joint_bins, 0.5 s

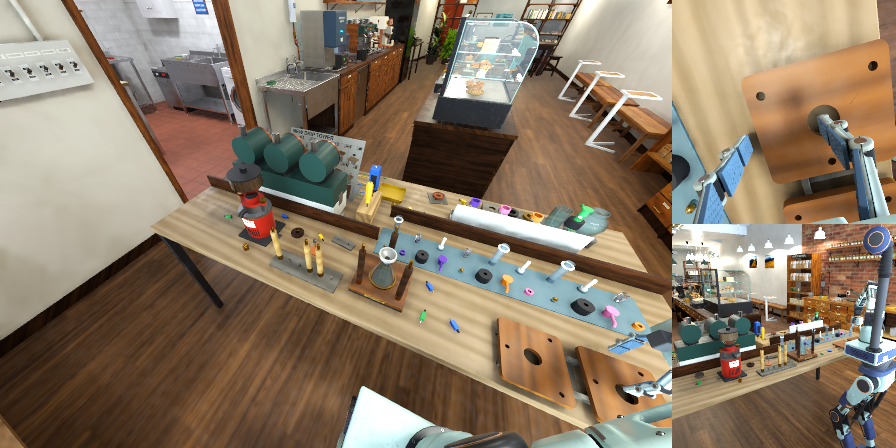R joints 54 57 13 73 -14 51 -128, 453 -442 57, 0 -1 -100, -100 -1 0, 88. Torso joints 384. Base. Head 25 44. Camera -6 169 724, 65 30 -69, 42 -91 0

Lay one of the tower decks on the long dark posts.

127 136 127 126 127 123 128 163 128 128 128 128 128 128
